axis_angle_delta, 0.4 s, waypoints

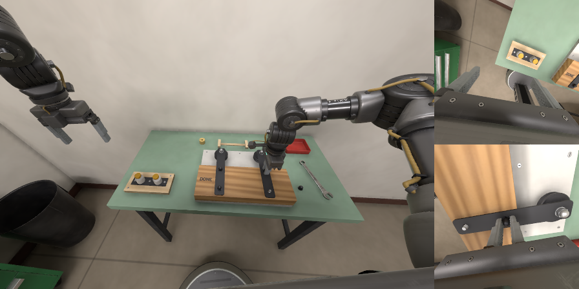R 490 -247 934, 0 0 -100, 100 -8 0, 16. L 505 384 1144, 0 0 -100, 0 -100 0, 110. Base. Camera 133 -5 1454, 71 -5 -70, -7 -100 0

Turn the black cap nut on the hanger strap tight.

right position: -0.1 -0.1 0.0; rotation: 0.00 0.01 -1.00 46.3; gripper: 0.9
left position: -0.1 -0.1 0.1
base: 0.0 0.0 0.0
